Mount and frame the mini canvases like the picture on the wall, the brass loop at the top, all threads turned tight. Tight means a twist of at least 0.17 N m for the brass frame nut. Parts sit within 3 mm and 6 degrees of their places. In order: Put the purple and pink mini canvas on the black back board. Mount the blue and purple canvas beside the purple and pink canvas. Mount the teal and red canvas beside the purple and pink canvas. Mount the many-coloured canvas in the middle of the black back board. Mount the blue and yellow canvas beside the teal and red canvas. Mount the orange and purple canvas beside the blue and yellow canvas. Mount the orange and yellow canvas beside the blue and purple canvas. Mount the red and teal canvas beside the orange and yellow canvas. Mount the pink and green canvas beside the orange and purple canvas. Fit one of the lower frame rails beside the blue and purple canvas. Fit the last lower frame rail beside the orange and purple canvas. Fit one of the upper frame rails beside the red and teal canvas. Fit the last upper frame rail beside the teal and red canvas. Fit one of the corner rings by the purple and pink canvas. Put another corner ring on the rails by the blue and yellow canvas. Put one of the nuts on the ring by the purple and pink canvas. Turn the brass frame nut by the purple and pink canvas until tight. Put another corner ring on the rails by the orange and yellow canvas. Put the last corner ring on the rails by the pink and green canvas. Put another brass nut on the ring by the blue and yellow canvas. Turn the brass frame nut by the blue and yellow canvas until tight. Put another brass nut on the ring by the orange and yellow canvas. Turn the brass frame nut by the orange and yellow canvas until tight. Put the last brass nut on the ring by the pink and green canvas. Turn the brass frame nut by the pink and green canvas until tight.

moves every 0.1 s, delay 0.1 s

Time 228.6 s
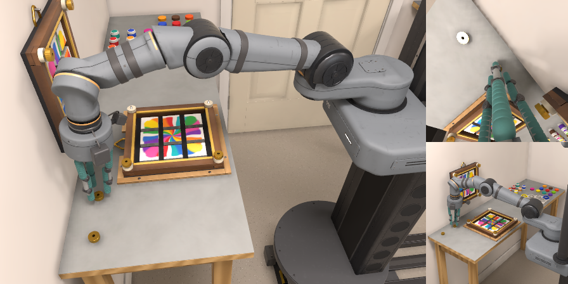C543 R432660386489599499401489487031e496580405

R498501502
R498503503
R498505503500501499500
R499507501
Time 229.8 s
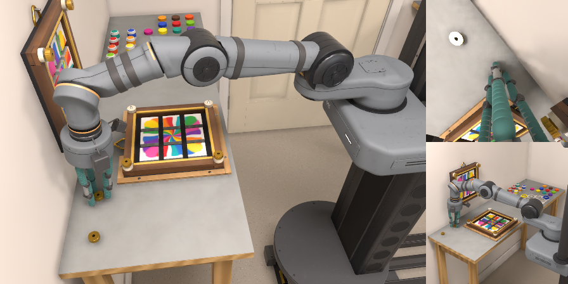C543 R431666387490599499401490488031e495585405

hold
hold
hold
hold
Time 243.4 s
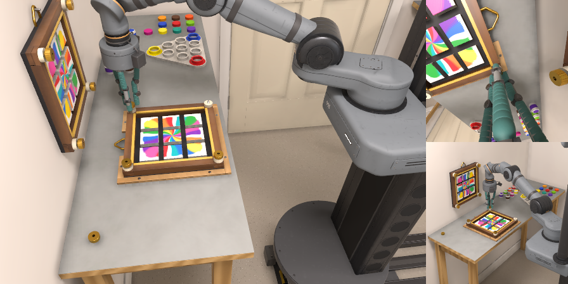C543 R440656463499600501413500451022e498571454

R505503500
R504503499
hold
R504503497
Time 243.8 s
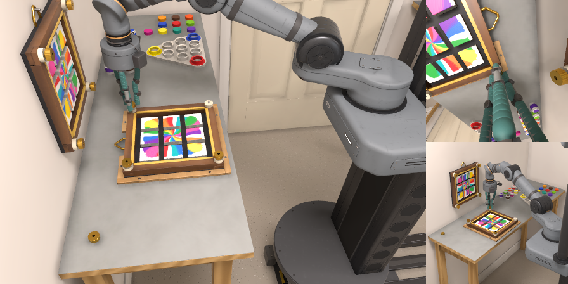C543 R441656463499600501413500451022e499570454

R503503496
R503503495
R502504495
R501503495
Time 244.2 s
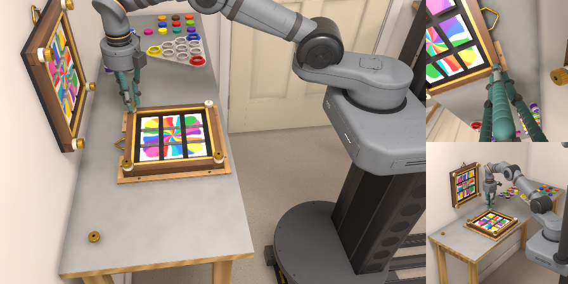C543 R441656463499600502413500451022e499570454

R500503496
R500504497
R499503498
hold
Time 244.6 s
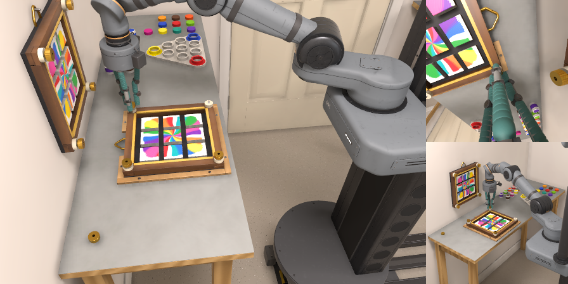C543 R441656463500600501413500451022e498572454

hold
R499503497
R498503497
R497503498
R496503498
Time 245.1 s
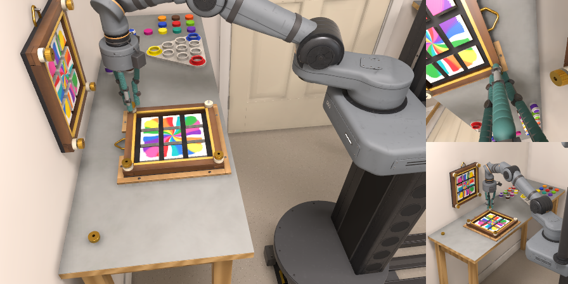C543 R441656463500600501413501451022e498572454

hold
R495503498
R494503499
R495503501
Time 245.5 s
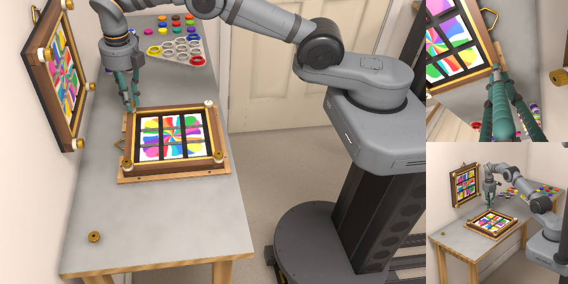C543 R440656463501600501413501452022e497574454

R499501500500500500500
hold
hold
hold
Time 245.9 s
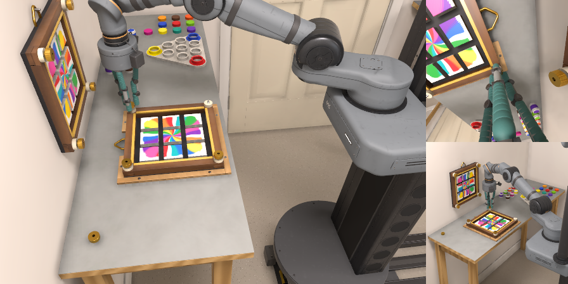C543 R440656463501600501413502452022e497574454

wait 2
R499499500
R499497500
R499497500500500501500
R499499499
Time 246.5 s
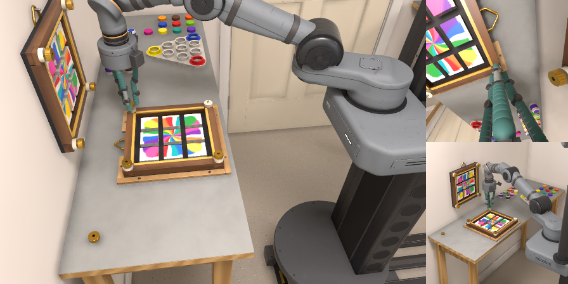C543 R440655463501600501413501451022e497573454

R500501499500500501500
R500503500
R499505500
R499506500
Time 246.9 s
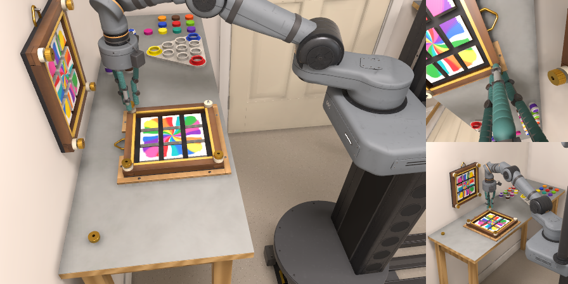C543 R440656463500600501413501452022e498573454

R499500500
hold
hold
hold
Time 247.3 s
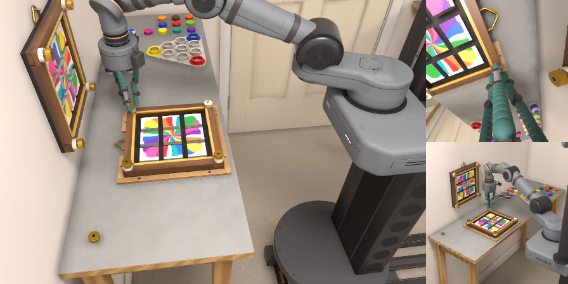C543 R440656463500600501413501451022e497573454

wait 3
R499501499
R499502499
R499503500
hold
hold
R499503499
R500503499
hold
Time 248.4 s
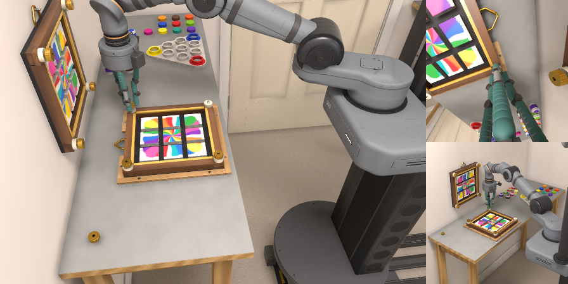C543 R440656463500600501413501451022e498572454

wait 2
R500503500
R501503499
R500503499
hold
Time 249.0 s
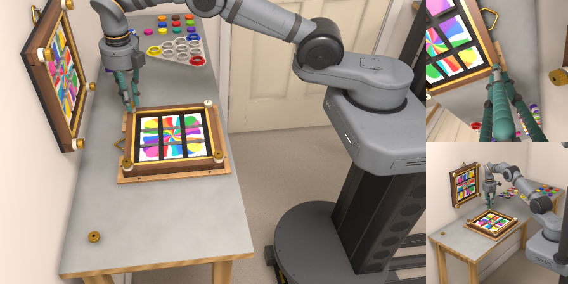C543 R440656463500600501413500451022e498572454

R499503499
hold
R499503500
R498503501
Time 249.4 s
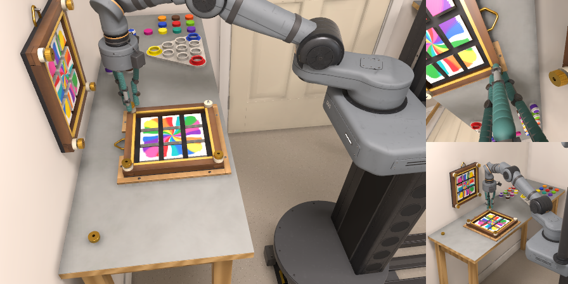C543 R440656463500600501413501451022e498573454

R499503501
R500503501
hold
hold
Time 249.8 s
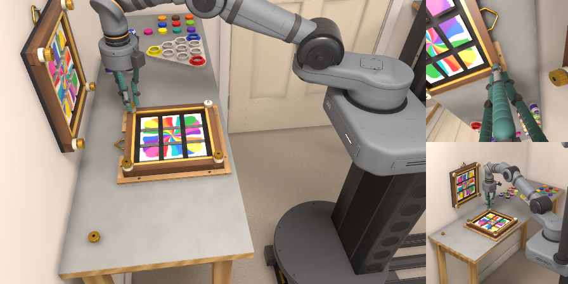C543 R440656463500600501413500451022e498572454

R501503501
R502503501
R501503500
R501503499
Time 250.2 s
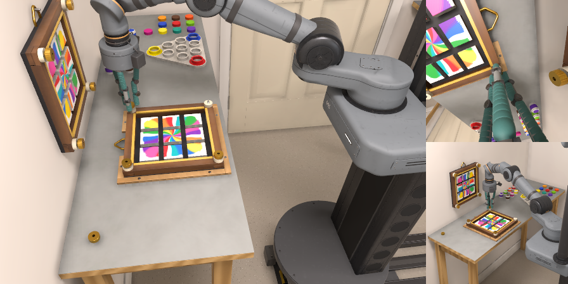C543 R440656463500600501413500451022e498572454

hold
R500503498
hold
R499504498
R498503498
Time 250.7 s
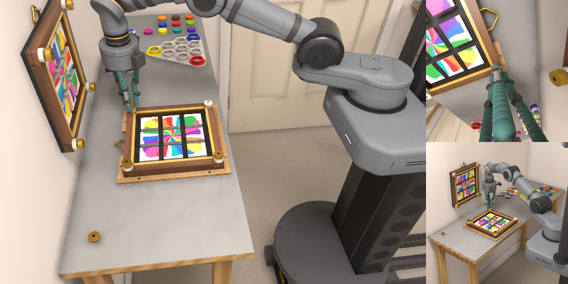C543 R440656463500600501413500451022e498572454

R497503498
hold
R496503499
hold
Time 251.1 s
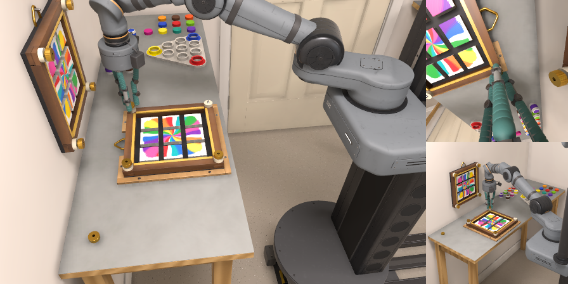C543 R440656463500600501412501452022e497574454

R495503500
R496503500
R497503501
R499503501
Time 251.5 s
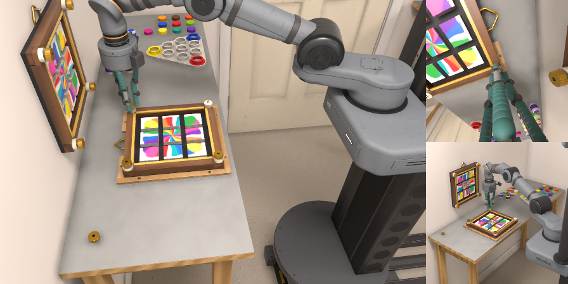C543 R440656463501600501412501452022e497574454

R500503501
R501503501
R502503501
hold
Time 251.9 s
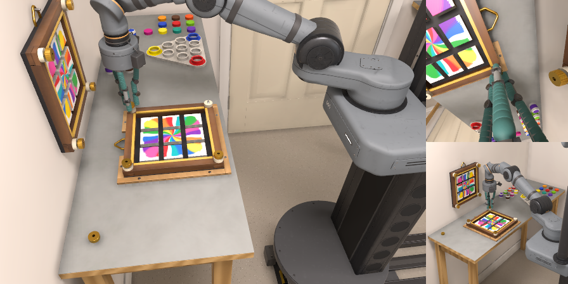C543 R440656463500600501413500451022e498572454

R502503500
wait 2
R502503501
R502503502
R503503502
R504503502
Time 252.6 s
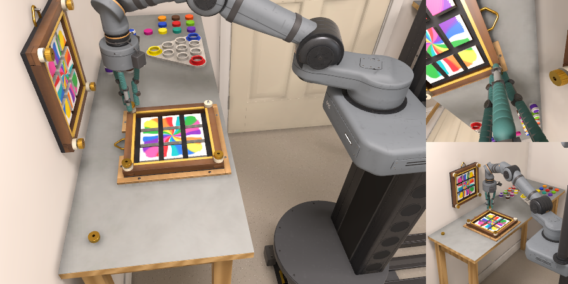C543 R440656463499600501413500451022e498571454

R505503502
R505503503
R506503502
hold
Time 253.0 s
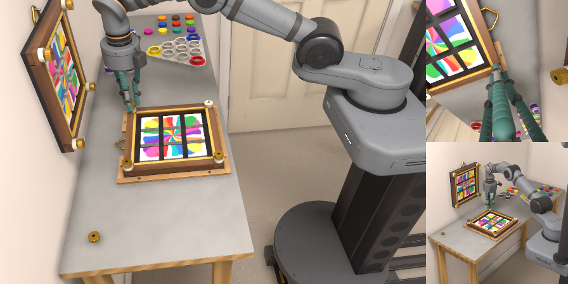C543 R441656463499600501413499451022e499570454

R506504501
R505504501500501499500
R503505500
R502504500500500500500
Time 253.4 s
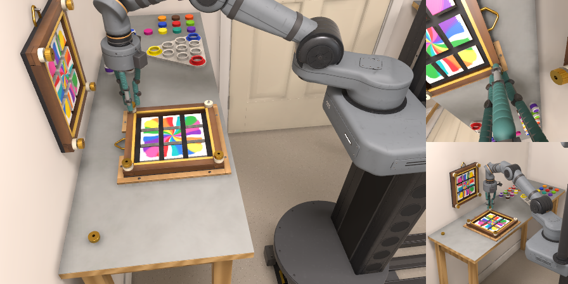C543 R441656463498600501413499451022e499569454

R501503500
R500502500
R499500500
R499501500
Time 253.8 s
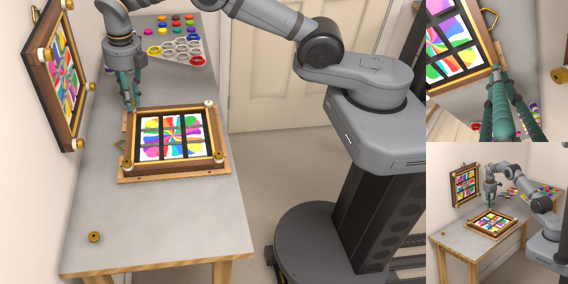C543 R441656463498600501413499451022e499569454

hold
R500502500
R497503501
R496503502
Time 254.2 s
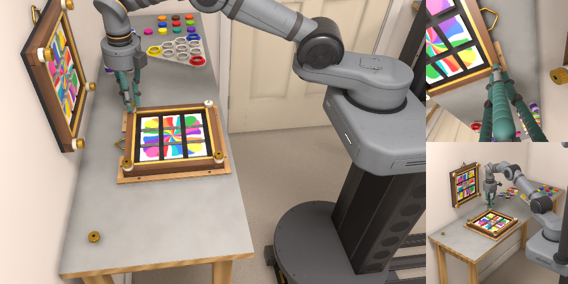C543 R441656463498600501413499451022e499570454

R497503502
hold
R497502502
R497502503
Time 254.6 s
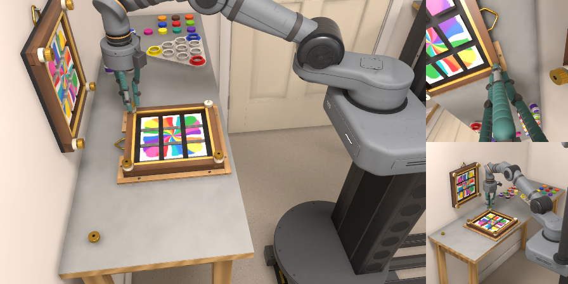C543 R440656463498600501413499451022e499571454

R498502503
R499503502
hold
R499502501
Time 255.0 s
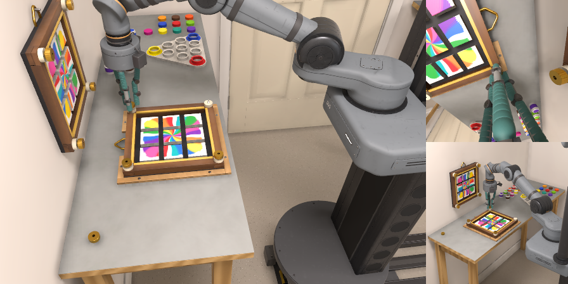C543 R440656463498600501413499451022e499570454

R500502501
R500503500
R501503499
R500503498
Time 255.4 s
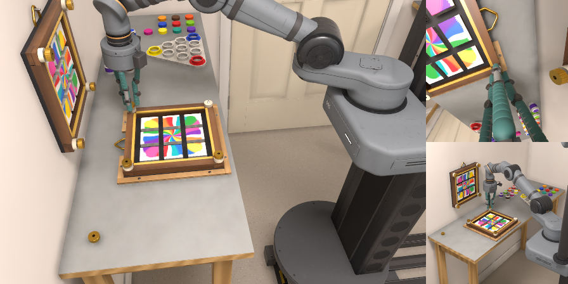C543 R440656463498600501413499451022e499569454

R500503497
R500503496
R500503495
R499503494
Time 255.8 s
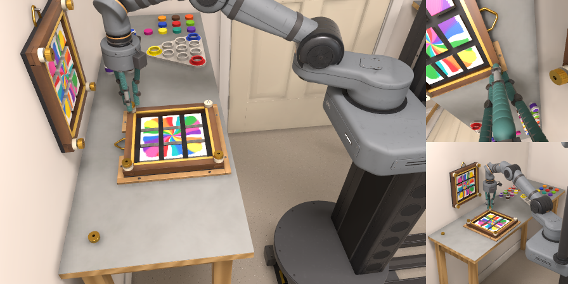C543 R440656463498600502413499452022e499569454

R498503493
R498503492
R498503493
R499501500500500500500
hold
